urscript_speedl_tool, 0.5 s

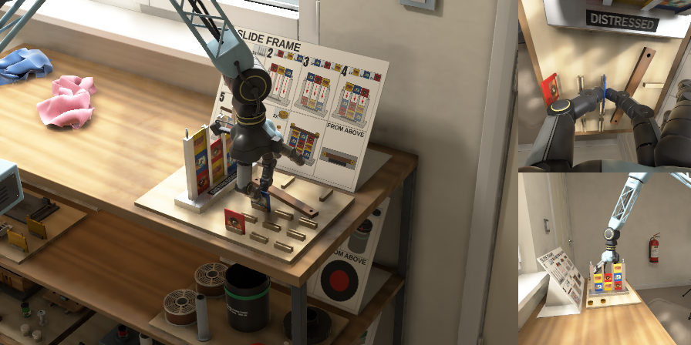R -33 1013 1550, 6 100 8, 55 -10 83, 0, tips 0 -13 176, 30 121 160, 0 9 178, -30 121 160. Camera 1075, -2 53 85, 100 3 0

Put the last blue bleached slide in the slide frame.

speedl(in_tool([0.009, 0.016, -0.133, 0.00, 0.04, -0.47]), a=5)
rq_move(255)
set_thumb([0.000, 0.002, -0.001])
set_index([0.000, -0.023, 0.015])
set_middle([0.000, -0.004, -0.001])
set_ring([0.000, -0.023, 0.015])
